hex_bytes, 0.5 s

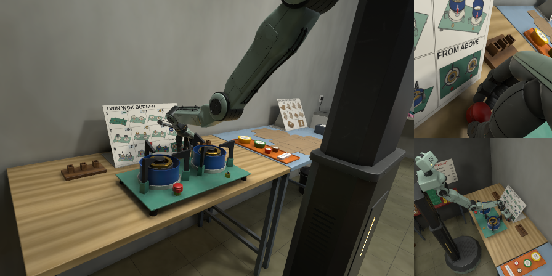R -79 471 1187, 0 100 0, 48 0 88, 28, tips 20 31 148, 31 77 150, 8 79 150, -13 49 73. Base. Camera 503, 3 30 95, 99 -10 0

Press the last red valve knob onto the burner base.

7477BF2DA7FF807835E6480D8687DB7F57C97E87F97CD7ED7FF8147CF800800800
